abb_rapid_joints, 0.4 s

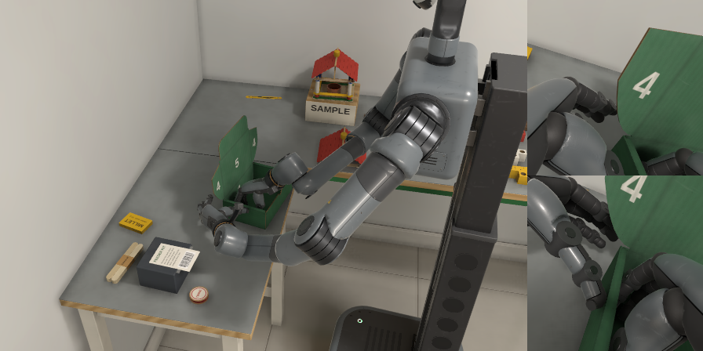R joints 18 13 -61 87 -17 -67 91, 516 44 22, 10 20 -97, 97 -25 4, 32, tips 21 23 124, 26 73 125, 6 71 124, -15 71 121. L joints 32 44 -74 72 21 26 105, 577 72 61, -9 -92 -38, -100 10 -1, 96, tips 19 18 119, 29 -102 125, 6 -107 125, -18 -107 121. Torso joints 754. Base. Camera 83 1265 1152, 24 -76 -61, -96 -30 -1
T_ROB_R: MoveAbsJ [18.4,13.3,-60.6,86.8,-16.6,-66.6,91.0], vmax, fine, tool0;
T_ROB_R: g_MoveTo 32.4;
T_ROB_R: Set_thumb [21.1,23.2,123.8];
T_ROB_R: Set_index [25.9,73.0,125.1];
T_ROB_R: Set_middle [5.6,71.1,124.4];
T_ROB_R: Set_ring [-14.8,71.3,120.9];
T_ROB_L: MoveAbsJ [31.6,44.3,-73.6,71.8,21.1,25.8,105.1], vmax, fine, tool0;
T_ROB_L: g_MoveTo 96.0;
T_ROB_L: Set_thumb [19.4,17.9,118.6];
T_ROB_L: Set_index [28.7,-102.2,124.7];
T_ROB_L: Set_middle [5.6,-107.1,124.7];
T_ROB_L: Set_ring [-18.0,-107.5,121.2];
Set_torso [753.8];
Set_base [0.0,0.0,0.0];

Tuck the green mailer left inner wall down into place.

T_ROB_R: MoveAbsJ [15.4,16.1,-58.2,91.4,-16.9,-66.7,88.6], vmax, fine, tool0;
T_ROB_R: g_MoveTo 31.9;
T_ROB_R: Set_thumb [18.1,22.9,123.7];
T_ROB_R: Set_index [25.8,71.6,125.1];
T_ROB_R: Set_middle [5.6,70.8,124.4];
T_ROB_R: Set_ring [-14.7,71.5,121.0];
T_ROB_L: MoveAbsJ [30.8,44.3,-72.5,72.4,21.4,24.9,104.7], vmax, fine, tool0;
T_ROB_L: g_MoveTo 95.8;
T_ROB_L: Set_thumb [19.0,15.3,121.4];
T_ROB_L: Set_index [29.0,-105.9,124.1];
T_ROB_L: Set_middle [5.6,-106.6,124.1];
T_ROB_L: Set_ring [-18.4,-107.4,121.3];
